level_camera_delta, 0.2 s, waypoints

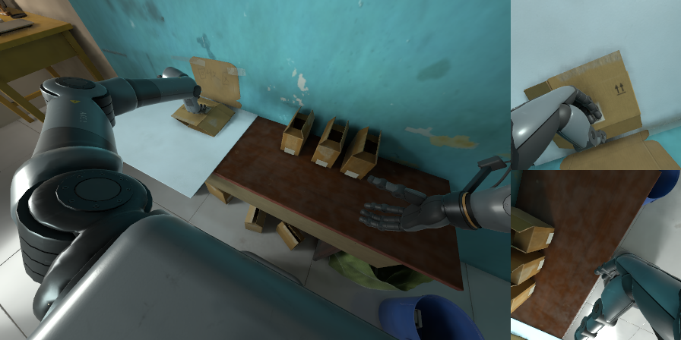R 291 392 187, -71 39 59, 30 92 -24, 96, tips 17 -13 122, 29 105 124, 6 107 125, -18 107 121. L -285 504 759, 15 41 90, 6 -91 41, 23, tips 17 -27 124, 25 -66 124, 6 -67 125, -14 -67 121. Camera 1137, 0 82 57, 100 0 0

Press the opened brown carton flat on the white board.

R500500500t500500500i500502500m500500500r500499500 L493523503500500500501t500500500i500500500m500499500r500500500
